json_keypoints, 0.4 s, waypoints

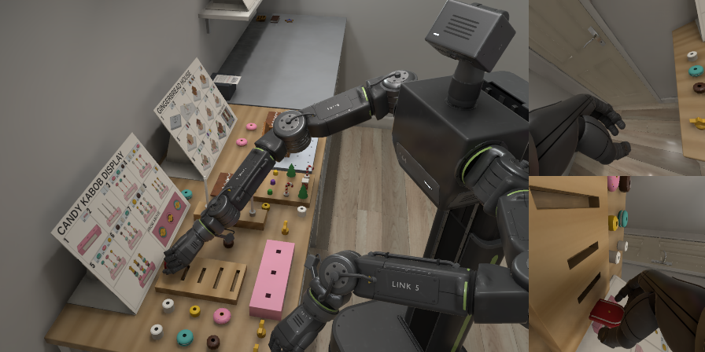R 753 -97 54, 69 -36 -62, 46 89 0, 28, tips 13 11 104, 12 67 105, 5 36 63, -8 34 56, -18 33 50. L 562 316 201, 0 0 -100, -97 -26 0, 17, tips 13 -25 104, 20 -55 105, 5 -54 105, -8 -34 56, -18 -33 50. Base. Camera 724 744 969, -21 -76 -62, -96 28 -1
{"right": {"points": [670.1, -54.0, 128.4, 742.4, -118.3, 53.5, 764.4, -75.9, 53.6], "thumb": [13.0, 11.3, 104.0], "index": [12.4, 67.1, 105.1], "middle": [5.0, 36.2, 62.6], "ring": [-8.3, 33.7, 55.5], "little": [-17.8, 33.0, 50.3]}, "left": {"points": [562.2, 316.7, 321.1, 543.8, 311.5, 201.2, 579.7, 321.0, 201.0], "thumb": [12.8, -24.7, 104.1], "index": [20.1, -54.6, 105.1], "middle": [4.9, -54.1, 105.3], "ring": [-8.2, -33.6, 55.7], "little": [-17.8, -33.0, 50.0]}, "base": [0.0, 0.0, 0.000]}

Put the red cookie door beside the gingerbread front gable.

{"right": {"points": [670.8, -54.2, 127.1, 745.2, -115.3, 52.8, 763.5, -80.4, 52.9], "thumb": [12.0, 17.3, 104.0], "index": [12.4, 62.1, 105.1], "middle": [5.0, 36.2, 62.7], "little": [-17.6, 33.0, 49.4]}, "left": {"points": [562.2, 316.4, 321.2, 543.4, 311.3, 201.3, 580.0, 321.0, 201.1], "thumb": [12.9, -24.9, 104.1], "ring": [-8.3, -34.4, 55.7], "little": [-17.9, -33.0, 50.5]}, "base": [-0.1, 0.1, 0.000]}
